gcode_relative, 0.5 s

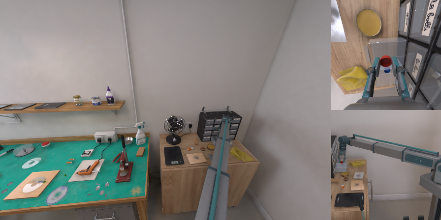R 521 -847 110, 12 -6 -99, 89 -44 14, 29. Base. Camera 33 122 861, 77 -48 -43, -53 -85 0

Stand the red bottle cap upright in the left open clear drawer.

G91 G1 X5.2 Y-1.9 Z-38.3 A0.0 B0.0 C0.0 S22.7
